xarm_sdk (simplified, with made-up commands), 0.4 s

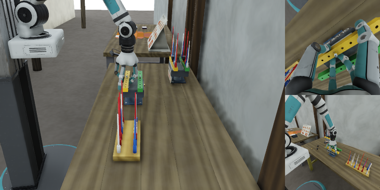R 488 -132 118, -1 6 -100, 99 -17 -2, 26, tips 0 -21 147, 89 -29 145, 12 17 147, -12 17 146, -89 -29 145. Base. Camera 361 -1269 561, 16 89 -42, 98 -17 2
arm.set_servo_cartesian([488.3, -132.1, 117.7, -178.7, -3.1, 80.2])
arm.set_gripper_position(142)
arm.move_thumb(0.0, -21.5, 147.4)
arm.move_index(89.0, -28.7, 144.8)
arm.move_middle(11.7, 17.4, 147.3)
arm.move_ring(-12.0, 17.5, 145.8)
arm.move_little(-88.9, -29.1, 145.0)
base.move(0.0, 0.0, 0.0)

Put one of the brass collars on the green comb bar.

arm.set_servo_cartesian([488.3, -132.1, 117.7, -178.8, -3.1, 80.3])
arm.set_gripper_position(227)
arm.move_thumb(0.0, -28.4, 146.7)
arm.move_index(107.6, -34.7, 133.5)
arm.move_middle(17.2, 23.9, 146.4)
arm.move_ring(-18.1, 24.6, 146.0)
arm.move_little(-104.8, -33.8, 135.7)
